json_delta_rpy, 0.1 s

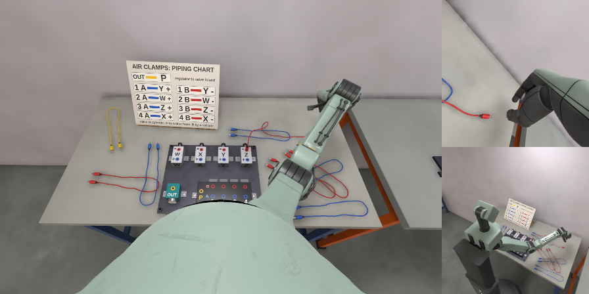R 721 -454 135, 0 -31 -95, 100 -6 3, 10, tips 20 35 149, 21 77 150, 8 52 90, -13 48 80. Base. Head 0 56. Camera 101 0 782, 56 0 -83, 0 -100 0

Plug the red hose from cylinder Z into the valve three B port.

{"arm": {"position": {"x": 0.0, "y": -0.3, "z": -2.8}}}
